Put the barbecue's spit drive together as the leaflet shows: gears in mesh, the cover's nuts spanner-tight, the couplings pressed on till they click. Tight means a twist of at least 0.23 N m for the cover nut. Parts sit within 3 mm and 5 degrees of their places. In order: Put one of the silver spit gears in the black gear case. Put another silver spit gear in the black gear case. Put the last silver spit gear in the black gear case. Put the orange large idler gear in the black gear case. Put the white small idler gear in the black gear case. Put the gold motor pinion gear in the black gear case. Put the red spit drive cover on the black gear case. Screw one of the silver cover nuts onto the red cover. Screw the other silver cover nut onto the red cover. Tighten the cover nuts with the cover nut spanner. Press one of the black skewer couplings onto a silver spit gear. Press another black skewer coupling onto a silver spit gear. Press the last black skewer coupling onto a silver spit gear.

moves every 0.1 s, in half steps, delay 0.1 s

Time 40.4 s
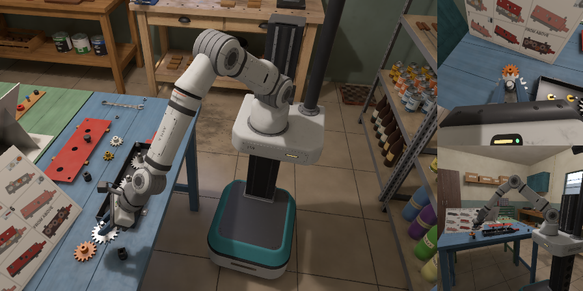C544 R417699374432572485479500598021e500589431

R491502615500514500500
R492504611502514501500
R494520591501512498500
R496536566501510498500
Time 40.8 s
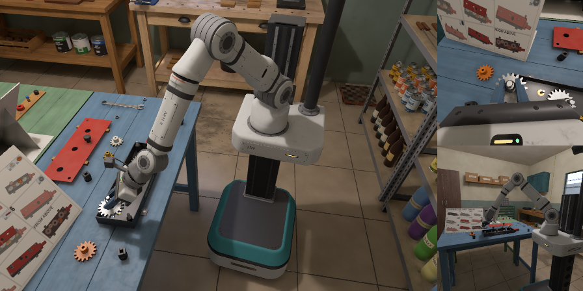C544 R415700396431572491487500599021e498584439

R499548535
R500546514
R500528504
hold
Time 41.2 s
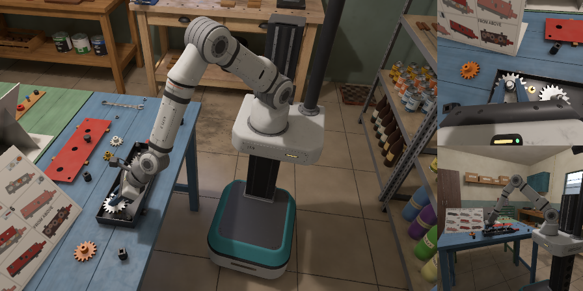C544 R415709401432573493490500599021e494588438

hold
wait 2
R501500498
R501504498
R501508498
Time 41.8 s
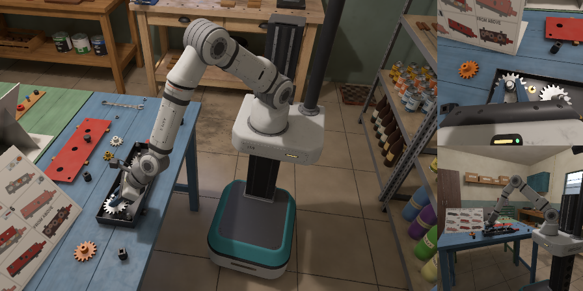C544 R415709400432573493490500599021e494589438

R500510500
R500510500
R502510501
R502510501
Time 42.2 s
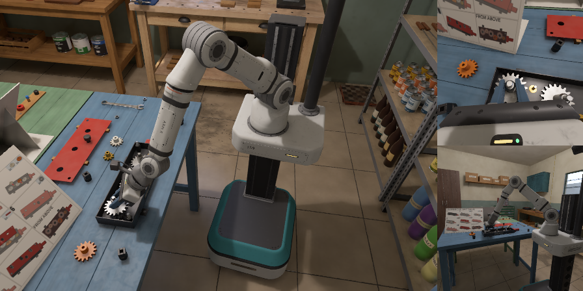C544 R415712400432573493490500599021e493590437

R501510498
R500510500
R500510500
R500510500
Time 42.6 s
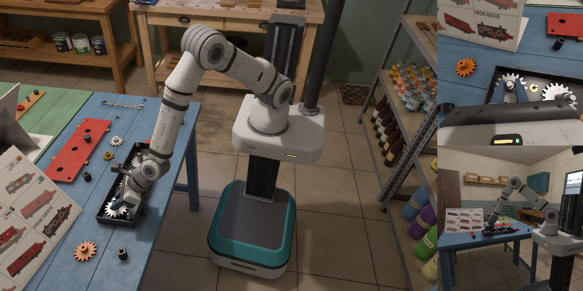C544 R415714400432573493490500599021e492592436

R500510500
R500510500
R500510500
R500510500
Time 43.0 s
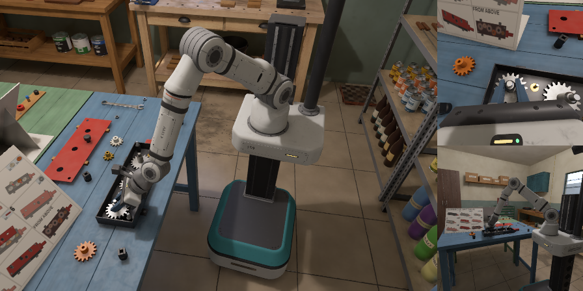C544 R415716400432573493490500599021e491593435

R500508500
R500508500
R500506500
hold
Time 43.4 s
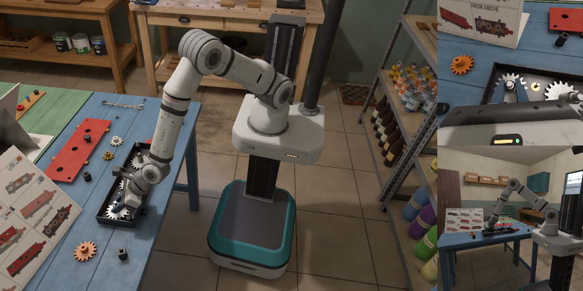C544 R415718400432573493490500599021e491594435

hold
R500500500
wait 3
R500500500500500500510
R500500500500500500509
hold
hold
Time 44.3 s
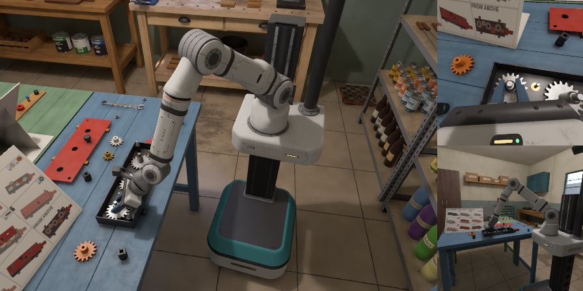C544 R415718400432573493490500599030e491594435

hold
hold
R500492500
R500474500
R499454494500500500513
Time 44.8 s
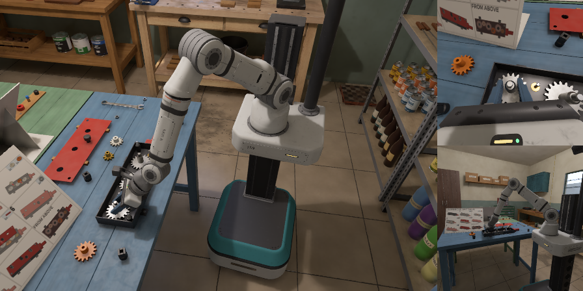C544 R415716400432573493490500599030e491593435

R495436482500498500500
R488438459500496500500
R477454431498494499500
R470476410498492499500
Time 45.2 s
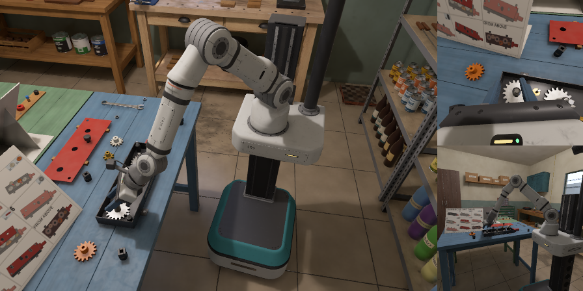C544 R413704393432573491488500599043e495589436

R467488399501492498500
R467492399501492498500
R469492403500492500500
R471498418500492500500
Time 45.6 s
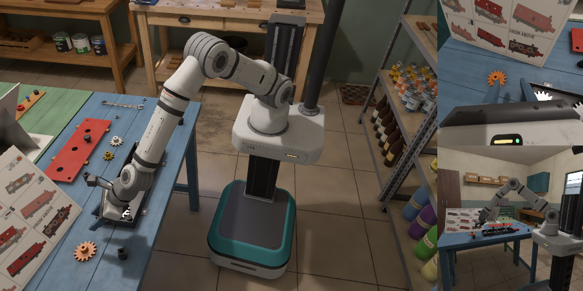C544 R406703373433573488482500598043e494596429

R482514446500494500500
R491522473
R496516491
hold
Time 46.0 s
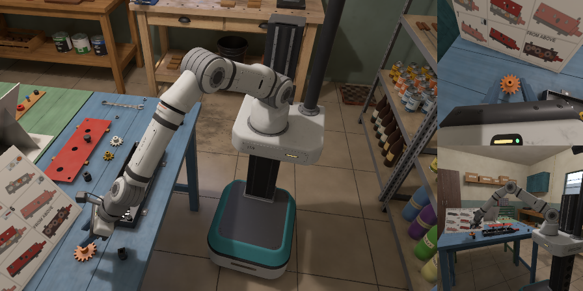C544 R404706365434574487480500598043e492603425

R500500500
hold
hold
R493516500
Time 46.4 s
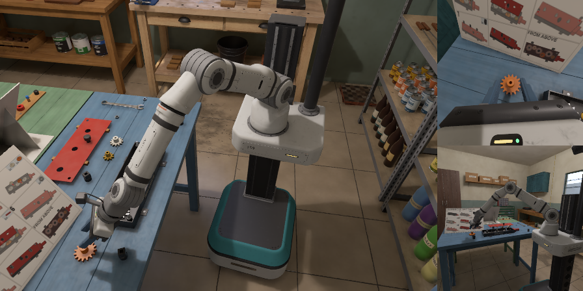C544 R404706365434573486480500598043e492603425

R485536498
R481550497
R482550495
R485542498
